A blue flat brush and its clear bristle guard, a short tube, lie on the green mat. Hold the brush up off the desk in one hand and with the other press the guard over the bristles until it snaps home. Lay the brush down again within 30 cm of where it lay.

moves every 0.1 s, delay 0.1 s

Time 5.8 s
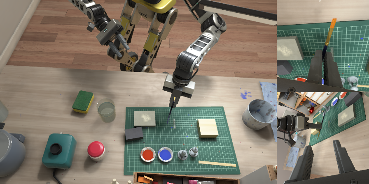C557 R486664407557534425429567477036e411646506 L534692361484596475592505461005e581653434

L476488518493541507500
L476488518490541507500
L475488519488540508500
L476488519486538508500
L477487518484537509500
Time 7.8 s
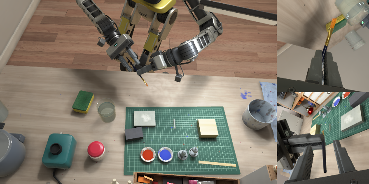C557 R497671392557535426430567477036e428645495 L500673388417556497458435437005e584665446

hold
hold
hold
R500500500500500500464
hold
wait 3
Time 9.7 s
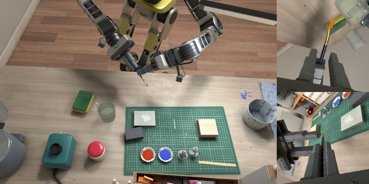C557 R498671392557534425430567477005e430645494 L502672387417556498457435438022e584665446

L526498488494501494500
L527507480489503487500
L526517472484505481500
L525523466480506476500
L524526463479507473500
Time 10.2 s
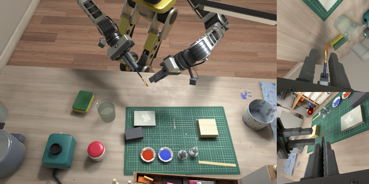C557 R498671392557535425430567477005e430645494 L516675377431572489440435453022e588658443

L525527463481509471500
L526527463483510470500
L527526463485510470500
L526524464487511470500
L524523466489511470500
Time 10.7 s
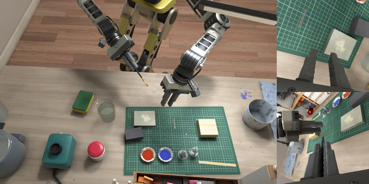C557 R498671392557535425429567477005e430645494 L530690357472592471407467484022e584650434

L520519472492509475500
L514513480495507482500
L507507489497504490500
L502503496498501496500
L500501499499500499500
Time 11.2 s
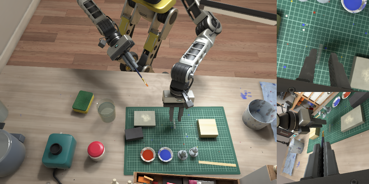C557 R498671391557534425430567477005e430645494 L538697346500593463400500499022e574651429

hold
hold
L501504501500500500495
L502509501
L503516501
L502520501
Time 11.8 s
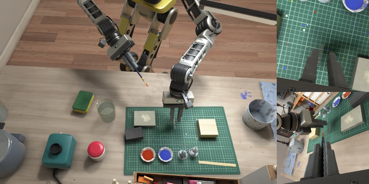C557 R498671392557534425430567477005e430645494 L538699346500593463400500500017e574651429

L502519501
L501514500
L500508500
L499505500
hold
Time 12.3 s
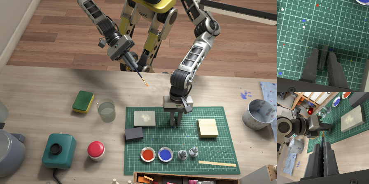C557 R498671392557535425430567477005e430645494 L539707346500593463400500499017e573654430

hold
L500502500500500500492
hold
L501501500500500500496
hold
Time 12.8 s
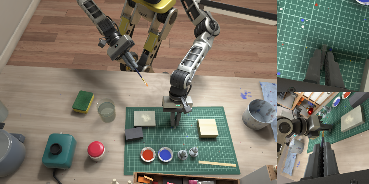C557 R497671392557534425430567477005e430645494 L538707346500593462400500500009e573654430

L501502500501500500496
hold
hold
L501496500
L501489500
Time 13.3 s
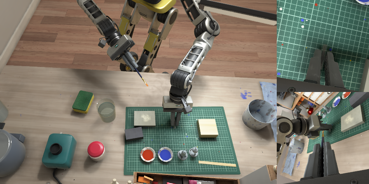C557 R498671392557534425430567477005e430645494 L538707346500593463400500500009e573654430

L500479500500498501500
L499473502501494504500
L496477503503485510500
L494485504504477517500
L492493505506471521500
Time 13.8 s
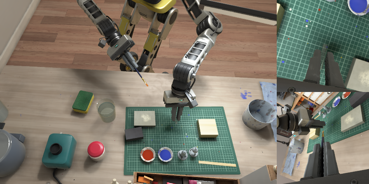C557 R498671392557534425430567477005e430645494 L538697347496594465402490484009e575651429

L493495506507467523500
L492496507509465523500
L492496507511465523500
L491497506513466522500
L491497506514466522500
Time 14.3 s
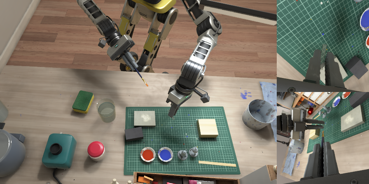C557 R498671392557534425430567477005e430645494 L534694350476593472441463428009e576653431

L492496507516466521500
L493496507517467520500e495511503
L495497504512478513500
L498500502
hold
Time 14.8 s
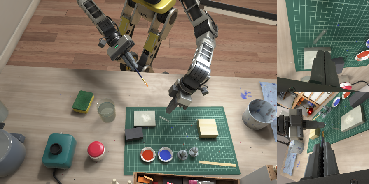C557 R498671391557535425430567477005e430645494 L530692353460589478496475403000e574658432

L500500500
L500500500500500500500
L500500500
L500500500500500500522
L500501500500501497500
L499502499499502493500
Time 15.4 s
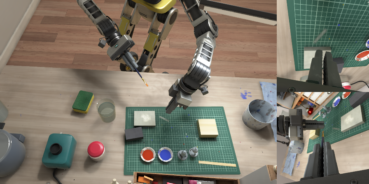C557 R498671392557534425430567477005e430645494 L530692353460589479496475403019e574658432

L499504498498505486500
L498506498498508477500
L497507498499510471500
L497507497501511469500
L498507497502511469500
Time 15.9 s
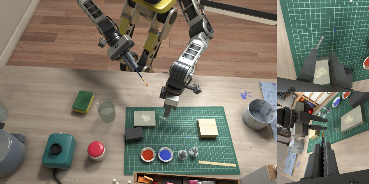C557 R498671392557534425430567477005e430645494 L529695353493598480474478406022e567655428

L498505497503511471500
L498503498503509476500
L499501498503506483500
L500501499502503491500
hold
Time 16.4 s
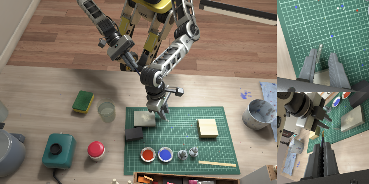C557 R498671391557534425430567477005e430645494 L528697351532593483454499411022e551651421

hold
L500501500500500500495
L500504501
L500509502500501500500
L501515503
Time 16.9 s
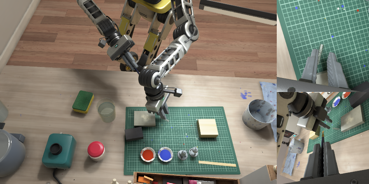C557 R498671392557534425430567477005e430645494 L528698352533593483454500411017e549651421

L502520503500501500500
L501519501
L501514501500501500500
L500508500
L500504500
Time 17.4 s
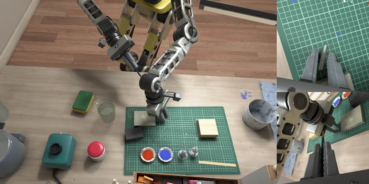C557 R498671392557535425430567477005e430645494 L529707353533593482452500412017e550655423

L500502500
L500502500500500500492
hold
L499502500500500500494
L500502499500500500496
